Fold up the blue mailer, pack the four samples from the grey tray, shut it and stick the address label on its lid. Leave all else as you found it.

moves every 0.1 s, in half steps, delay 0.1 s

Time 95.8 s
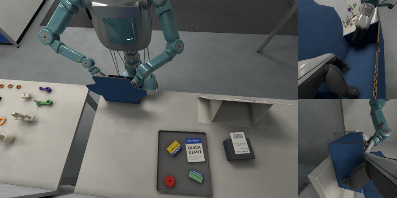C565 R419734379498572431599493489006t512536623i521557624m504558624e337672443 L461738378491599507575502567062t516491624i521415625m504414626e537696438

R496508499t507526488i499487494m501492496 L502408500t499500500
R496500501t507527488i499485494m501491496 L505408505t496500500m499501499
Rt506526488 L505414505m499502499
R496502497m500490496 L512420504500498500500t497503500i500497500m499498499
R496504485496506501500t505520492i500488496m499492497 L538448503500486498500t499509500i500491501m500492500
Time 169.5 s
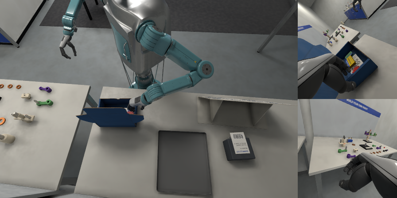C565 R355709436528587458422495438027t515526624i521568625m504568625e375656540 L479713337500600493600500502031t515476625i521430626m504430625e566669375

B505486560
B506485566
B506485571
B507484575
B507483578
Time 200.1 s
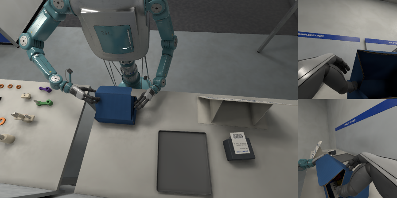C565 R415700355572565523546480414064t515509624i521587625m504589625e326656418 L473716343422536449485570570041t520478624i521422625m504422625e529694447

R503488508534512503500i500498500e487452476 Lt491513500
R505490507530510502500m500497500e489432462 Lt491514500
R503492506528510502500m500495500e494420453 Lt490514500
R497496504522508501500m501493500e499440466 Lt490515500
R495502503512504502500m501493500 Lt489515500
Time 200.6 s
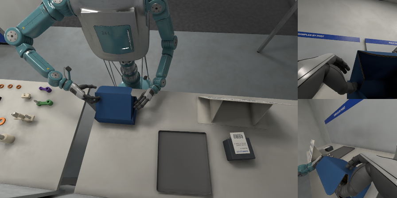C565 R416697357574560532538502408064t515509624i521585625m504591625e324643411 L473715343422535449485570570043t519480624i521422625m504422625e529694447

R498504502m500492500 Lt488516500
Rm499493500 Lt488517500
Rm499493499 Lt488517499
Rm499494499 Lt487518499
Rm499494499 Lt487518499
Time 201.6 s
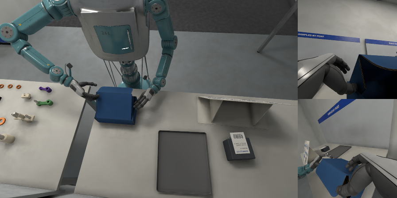C565 R416698361578559522524504403057t515511624i521583625m504584625e322634410 L473715343422535449485570570045t516482624i521422625m504422625e529694447

R520504505497538495500t500506500i500496500e503500494 Lt487520498
R520504503498540498500t500497500i500501500e504522501 Lt487521498
R518504502498540498500t500495500i500502500m500498500e505538505
R514508502488528498500e504550515 Lt487521498
R508510501474512498500e502558527
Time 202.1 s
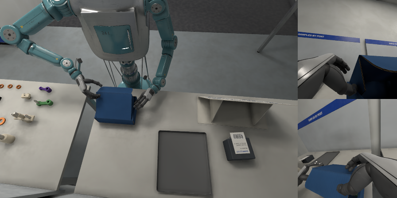C565 R420698361582557492492498400054t515513624i521581625m505582625e323641411 L473714343422535449485570570046t515483624i521422625m504422625e529694447

R504512501468502500500e501558534
R500512500466500499500m499498500e503556537 Lt487520498
R500512498464498499500e507552537
R500512498464498499500m499499501e510550534 Lt487519497
R500510498474500500500e510544534
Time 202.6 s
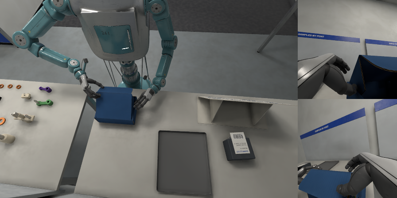C565 R421701361582552475491468406054t516512624i521581625m504581625e324654420 L473714343422535449485570570046t515483624i521422625m504422625e529694447

Re505536535 Lt487518497
Rt499500500e505532537 Lt488518498
Re505530537 Lt488517498
Rm501500499e507530537 Lt490516498
Re511530538 Lt490515498
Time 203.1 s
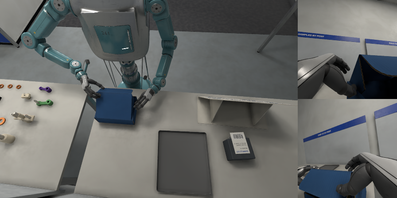C565 R421701361582550472491463407054t516512624i521581625m504581626e325663430 L473715343422535449485570570045t514483622i521422625m504422625e529695447

Rt498500500m501501499e513530538 Lt491514498
Rm500501500e513528536 Lt491513498
Re516528534 Lt492513499
Re518528535
Re518526533 Lt493513500
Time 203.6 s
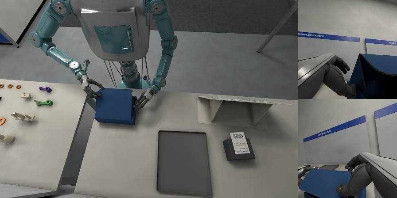C565 R421701360582550472491463407055t515512624i521581625m504582625e329670439 L473715343422535449485569570045t513482621i521422625m504422625e529694447

Re516524528 Lt494514500
R502500498496500499500t500501500i500499500e524528532
R505502497482496498500t500505500i500497500m500498500 Lt494514500
R503508496470496496500t501510500i500494500m500497500 Lt495514500
R496518497468498498500t501512499i500493499m500496499
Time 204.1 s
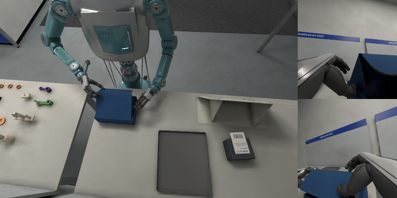C565 R421701360583547470493456411052t515513624i521580625m504581625e335677447 L473715343422535449485569570045t514482621i521422625m504422625e529694447

R494522499468498498500t499500500i501500500m500499500
R495520495468496496500i500503500m500499500 Lt495514500
R497518494469494494500t497494500 Lt496514500
R499514494467492493500m500498500
R499514494466492495500t498500500i500499500m500499500e538516471
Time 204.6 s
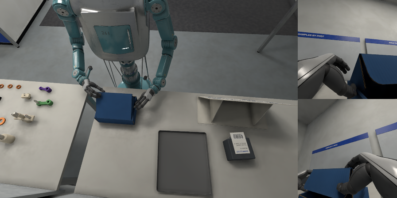C565 R420705360586533461493432427049t517515624i521579625m504580625e368693463 L473715343422535448485570570045t514482621i521422625m504422625e528694447

R500520498470492496500t499506500i500496500m500498500e515510466
R501528506475492495500t499511499i500494500m500498500e503506466
R503532510482494496500t499512498i500493499m500497499e496502473 Lt496514500
R503530510492496499500e490500483 Lt496514501
R501518506t499508499i500493499m500495499e491500491
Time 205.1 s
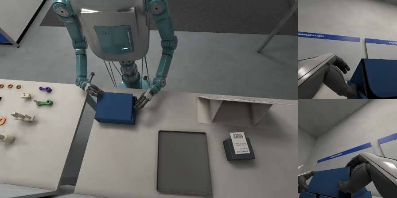C565 R420711362590520461494418443038t517523623i521575625m504578625e373696456 L473715343422536448485570570045t515482620i521422625m504422625e529694447

Lt496514501
Rt499505500i500494500
Rt499505499m500496500 Lt497514500
Rt499502500i500497500
Rt499501500m500497500
R500502498498500500500t498500500i500499500m500498500
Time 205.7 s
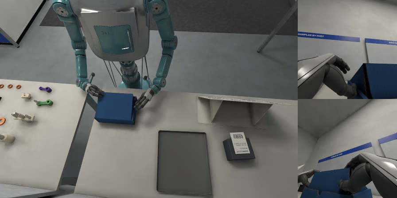C565 R420712362590521461494418443035t517524624i521573625m504576625e372696456 L473716343422536448485570570045t515482621i521422625m504422625e529694447

Rt499499500m500499500
R500500498500500500500i500500499
Rt498498500
Ri500501500
hold
R500502498
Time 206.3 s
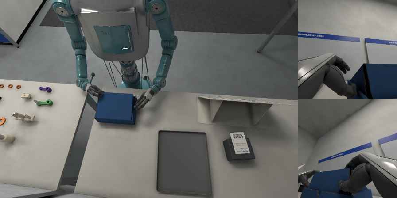C565 R420712362590521461494418444037t517522624i521574625m504576625e372696456 L473716343422536448485570570045t515482621i521422625m504422625e529694447

hold
hold
hold
hold
hold
hold
hold
hold
hold
Lt497515500
hold
hold
hold
hold
hold
hold
hold
hold
hold
Lt498514501
hold
hold
hold
hold
hold
Lt497514500
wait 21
Lt496514501
hold
hold
hold
hold
hold
Lt497514500
hold
hold
hold
R500498502514502502500t498499500
R499496504525506505500t498497500i500501500m500501500
R499494506531508506500t498495500i500504500m500502500
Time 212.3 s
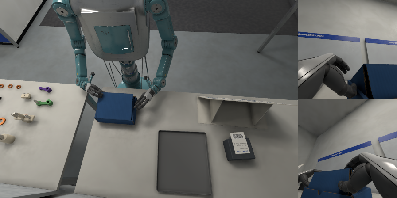C565 R420712362589524462495421438038t517521624i521574625m504576625e371695457 L474716343422536448485570570045t516482621i521422625m504422625e529694447

R499494506531508506500t499494500i500505500m500503500
R499494506532508504500t500495500
R499492506532508504500
R499492504532508504500m499500500
R499492504531508506500t500498500i500501500 L498506502t498513502i500502500m500503500
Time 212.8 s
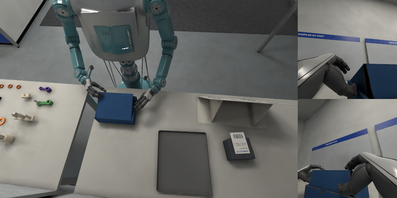C565 R420710364584541465493444417050t515515624i521579625m504581626e356689464 L474716343422536448485570570045t516482621i521422625m504422625e529694447

R499496504528506504500 L514488504t499503503i500508500m500505500
R499500504526504503500 L527470508501500496500t499505503i500505500
R501502504524502501500m500496499 L529466510506504487500t500501502i500505500m500505500
R501502506526502502500i500501500 L518476513511508475500t500499501i500505500m500505500
R503512508530500502500 L512484516514508470500t500496500m500505500
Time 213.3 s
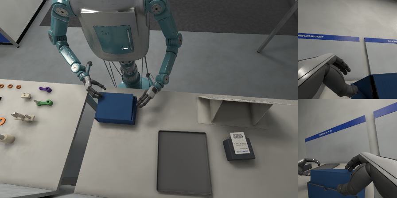C565 R420710365582550472491463408052t515514624i521579625m504582626e341682457 L478711345424543451491568573044t515487624i521429625m504428625e536692449

R500522512536500501500 L510484517512508469500t500494500i500505500m500505500
R500528512534500501500m499496499 L508484517512510469500t500494500i500505500m500505500
R499532508530500500500 L508484517514510468500t500494500i500505500m500505500
R499532504526500500500 L508486515514508468500t500494500i500505500m500505500
R498528502524500499500m500497500 L508486515514508468500t500494500i500505500m500505500
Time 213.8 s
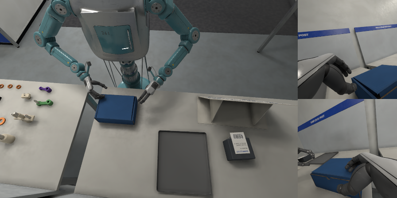C565 R421717368582556488491493401051t515514624i521580625m504580625e330671441 L481707350439571465518556581027t515479624i521437625m504437625e562673438

R498516502 L508486517514510468500t500494500i500505500m500505500
R498504502506500501500t500503500i500497500m500497501 L510486517516510468500t500494500i500505500m500505500
R494480503t500508500i500492500m499493501 L510488515516508468500t500494500i500505500m500505500
R484456502500500502500t500512500i500488500m499489500e471460488 L510488515514508468500t500494500i500505500m500505500
R460454495485498506500t500503500i500498500m499500500 L508488517514508468500t500494500i500505500m500505500
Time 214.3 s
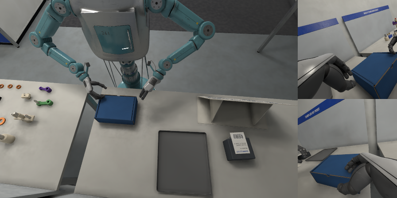C565 R419714368582557491491498400038t515520624i521573625m504573625e326666437 L484705355460589479537536585011t515471625i521445626m504444625e573653423

R441472490472494510500t500507499i500497499m500500499 L508488517516508468500t500494500i500505500m500505500
R431484489464492513500t500501500i500497500m500497500 L506488517516510468500t500494500
R429488486462494515500t500503500i500496500m500496500 L504488515514510472500t500494500
R429490486464494515500t500502501m500496501 L503492510509506481500t500494500
R429490488464494513500t500501500m500501500 Lt500494500
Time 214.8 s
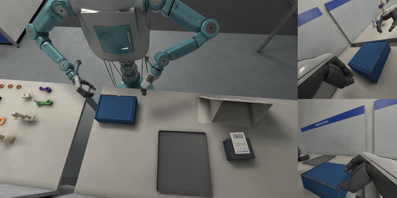C565 R401709365575562478498468405029t515525624i521568625m504570625e324664451 L487702359483598493550515586000t515462625i521449626m504449625e572647415

R429490488464494513500t500505499i500497499m500499499 Lt500498499i500501499
R427490488462496515500t500501500i500499500m500499500 Lt500494498i500504498m500502499
R427490486462496515500t500504500i500498500m500497500 Lt501491496i499507497m500503498
R427492486464496515500t501507499i500496500m500497500e549544527 Lt500496499i500503499m500502499
R427490486464494513500t500498500i500501500m500499500
